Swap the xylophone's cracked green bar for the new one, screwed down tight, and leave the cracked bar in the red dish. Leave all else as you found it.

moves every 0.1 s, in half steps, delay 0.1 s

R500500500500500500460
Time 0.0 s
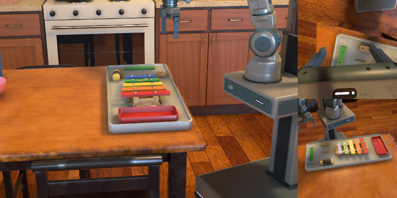C521 R524614740499600500542500409110e596519705

R489502496500498500460
R472504490500496500460
R451510481500494500473
R434514475500492500500
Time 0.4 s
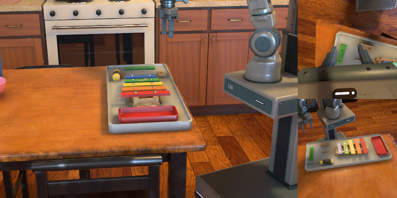C521 R520614738499600500544500410043e594519706

R421514471500490500500
R415514470500490500500
R417514470500490500500
R425514473500492500500
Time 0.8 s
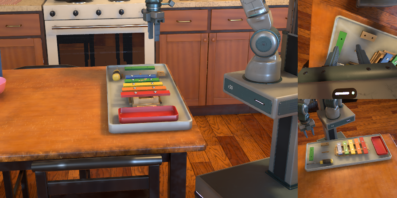C521 R506617733500600500549500413043e582524707

R440512478500494500500
R458508486500494500500
R476504491
hold
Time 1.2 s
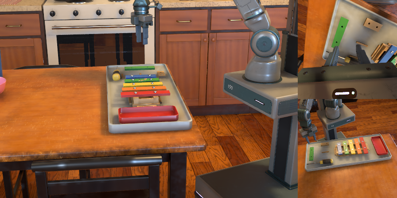C521 R493619728500600500553500415043e572529708

R498500500
hold
R500500500
R489506492500486500500
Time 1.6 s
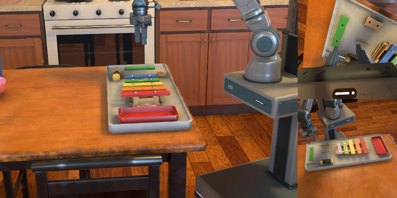C521 R491620728500600500554500416043e571530708

R467514481500464502500
R441526468500438502500
R423536459500416500500
R414540454500406500500
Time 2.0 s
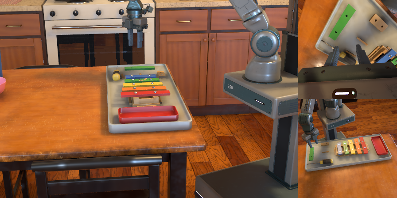C521 R483623723499600500578501437043e566533709

R414540454500406500500
R430532462500420500500
R447524471498440502500
R469514484498466502500
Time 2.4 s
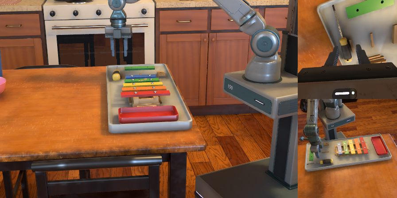C521 R467631715500600500600500494043e552546711

R487504494500486502500
hold
hold
R502502498
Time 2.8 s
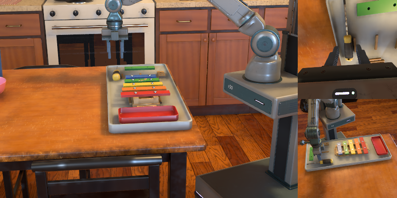C521 R464632713499600500600501505043e549549711

R501510482
R503518463
R504526447
R504530443
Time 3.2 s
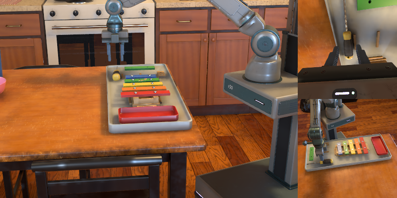C521 R464634709499600500600501505043e549549710

R503534451
R503538465
R501540482
R501540492
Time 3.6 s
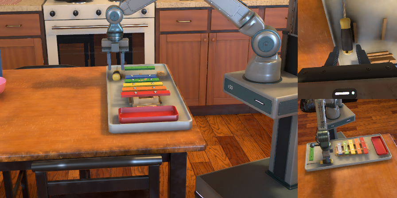C521 R465642699499600500600501505043e547550705

R502536498
R500530500
R500518500
hold
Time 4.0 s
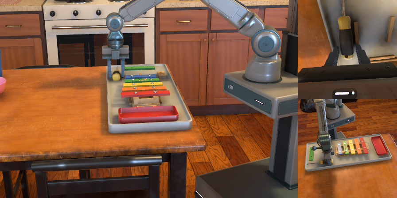C521 R465649698499600500600501504043e545553705

hold
R500500500500500500460
R500500500500500500460
R500500500500500500467
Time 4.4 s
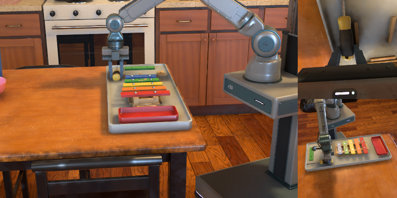C521 R465649698499600500600501504033e544553705

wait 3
R501496490
R501494482
R501496480
R502502486
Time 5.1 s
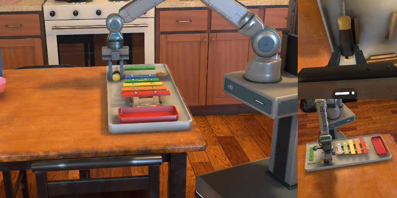C521 R465649696499600500600501504033e545553704

R501504494
R500502498
hold
hold
R500500500500500500510
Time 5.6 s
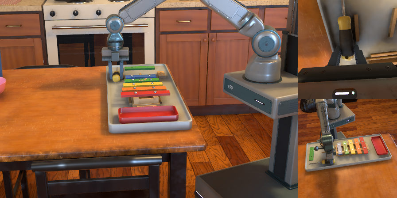C521 R465649695499600500600501504033e544553703

R500500500500500500509
hold
hold
R500500502504500499500
R501504504522500501500
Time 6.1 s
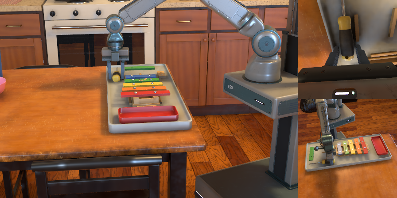C521 R465649695499600500600501504042e544553703

R501506504543500502500
R500506500553500502500
R501504504549500503500
R499502504531500502500
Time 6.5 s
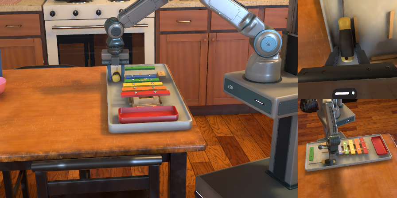C521 R465650695499598519600500504042e543554692

R500498502512500500460
R500498502502500500460
R500500500500500500463
hold
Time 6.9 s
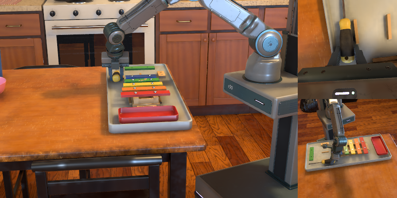C521 R465651696498593537600500504033e543555686

R500496498498500500500
R500478498484500500500
R500454500467500499500
R500432502453500497500
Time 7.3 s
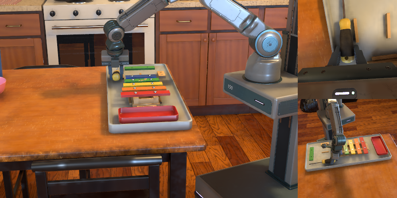C521 R465648695498595530600501504033e544554687

R500420500443500496500
R500414498437500497500
R500414498435500497500
R500422498437500497500
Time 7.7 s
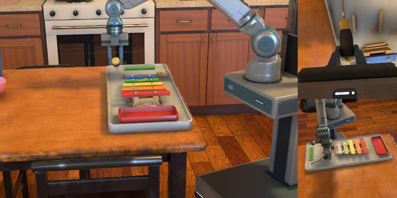C521 R465634695500600496600500504033e548548704

R500428498437500497500
R500434498437500497500
R500440498437500499500
R500450498437500497500
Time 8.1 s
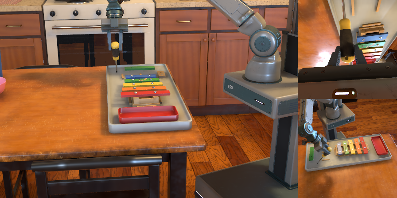C521 R465617695502585448600501504032e551551721

R500458500437500497500
R500468500439500497500
R500476500447500498500
R500486500467500499500
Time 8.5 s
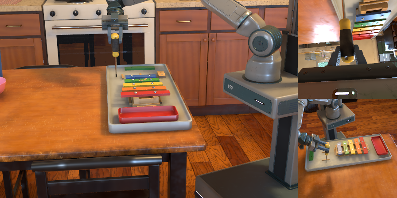C521 R466609695503555417600501504032e550560734

hold
R502506498
R500518500
R500522500
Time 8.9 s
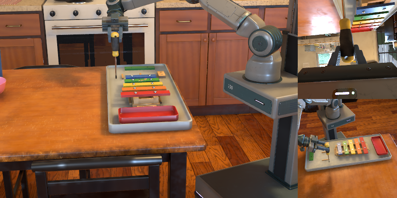C521 R466609695503547412600501504032e549564738

R500522500
R500524500
R498524502506500497500
R499528506526500498500
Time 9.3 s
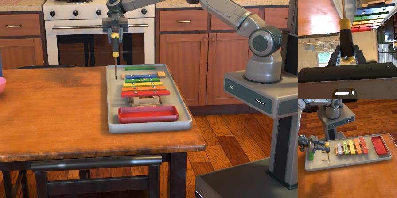C521 R466609695503546411600502504032e549565739

R498530512550500499500
R498530516567500500500
R497528519569500502500
R498526516567502502500
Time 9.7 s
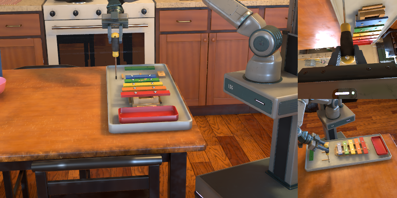C521 R465610697502572430600501505032e550558732

R499526518567502500500
R498524516569500500500
R498522514567500500500
R500522514565500501500
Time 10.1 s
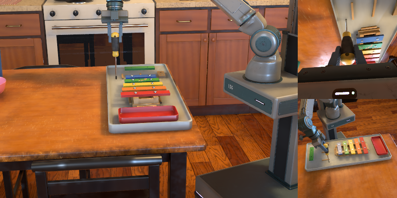C521 R465611699500595468600502504032e552548718

R498520514557500500500
R499520510536500499500
R499518508518500499500
hold
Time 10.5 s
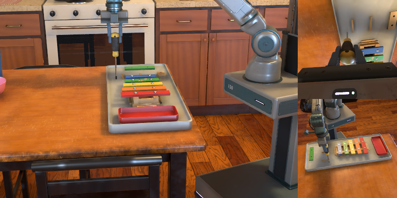C521 R465611700499600497600501504032e553544706

hold
R499496504
R499472504
R499438504
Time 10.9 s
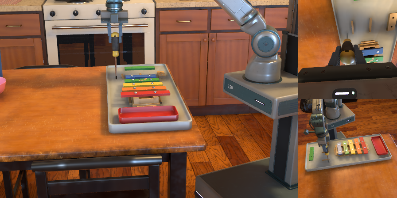C521 R465611701499600498600501505031e553543705

R504418497500504500500
R516420486500518500500
R534434469500536500500
R557456449500558500500
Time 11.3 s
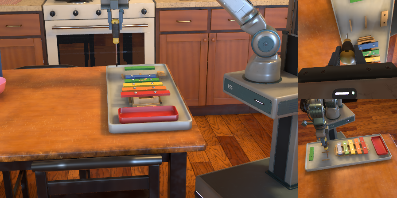C521 R466597700499600500600501499031e555542703

R571478435500576500500
R579488430500584500500
R580490428498586500500
R580490428498586500500
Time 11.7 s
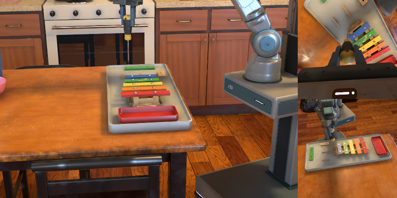C521 R480591688499600500588501452031e568530696

R578492428498584498500
R573492431498578498500
R564494440500570500500
R547504459500550500500
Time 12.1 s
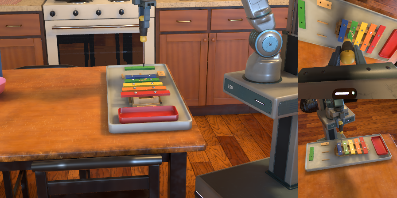C521 R496590673498600499545500411031e583523690

R527514476500530500500
R509512491500514498500
hold
R500500500
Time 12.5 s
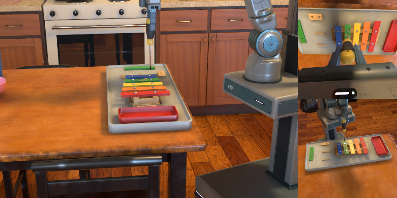C521 R503591667499600499521500402031e588521688

hold
R500500500
hold
R502510498500518502500
R504530497500550500500
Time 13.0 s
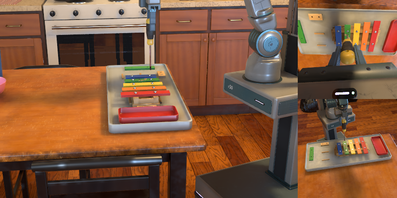C521 R503591667499600499520500402031e588521688

R504542497498558500500
R500540500498536500500
R500530500500512500500
R500524500
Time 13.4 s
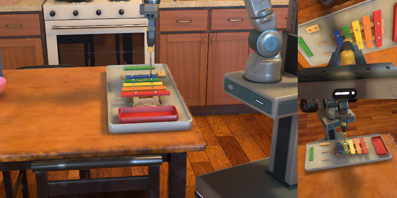C521 R503599666498600499489499401031e587521687

R500518500
hold
R500514500500492498500
R500514500500478498500
